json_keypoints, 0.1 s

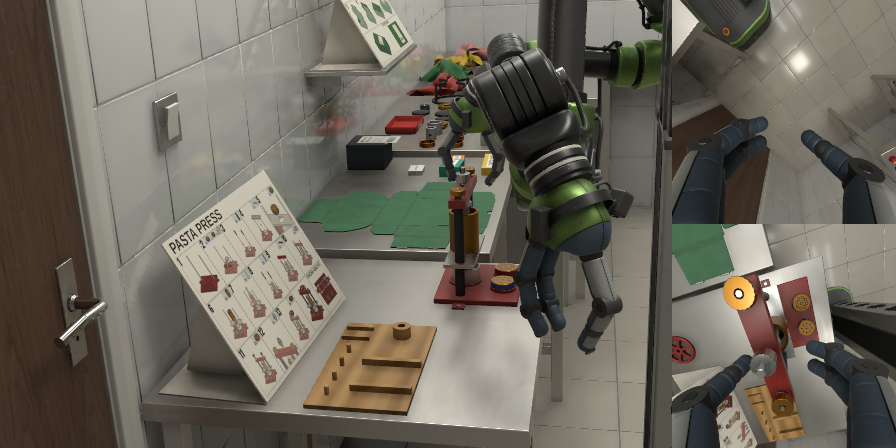R 264 -196 1014, 0 0 -100, -98 17 0, 58, tips 0 -42 146, 12 32 147, -12 33 147. L 61 676 1109, 0 0 -100, -70 72 0, 36, tips 0 27 145, 12 -26 146, -12 -26 147. Base. Camera 37 1556 1522, 26 -91 -32, -96 -26 -7
{"right": {"points": [263.4, -195.5, 1133.7, 302.2, -202.4, 1013.8, 225.3, -188.9, 1013.6], "thumb": [0.0, -42.5, 145.9], "index": [11.5, 32.2, 146.8], "middle": [-11.5, 33.3, 147.1]}, "left": {"points": [61.2, 676.4, 1229.4, 41.8, 696.6, 1109.4, 81.0, 656.4, 1109.4], "thumb": [0.0, 27.5, 145.2], "index": [11.5, -25.6, 146.4], "middle": [-11.5, -26.0, 146.7]}, "base": [0.0, 0.0, 0.000]}

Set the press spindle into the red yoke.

{"right": {"points": [260.8, -195.0, 1132.3, 316.3, -204.8, 1012.0, 203.8, -185.1, 1012.6], "thumb": [0.0, -61.1, 143.9], "index": [11.5, 52.8, 146.7], "middle": [-11.5, 52.5, 146.9]}, "left": {"points": [59.8, 676.9, 1229.4, 40.3, 697.1, 1109.4, 79.8, 656.7, 1109.5], "thumb": [0.0, 26.9, 145.2], "index": [11.5, -25.9, 146.5], "middle": [-11.5, -26.3, 146.8]}, "base": [-0.1, 0.2, 0.000]}
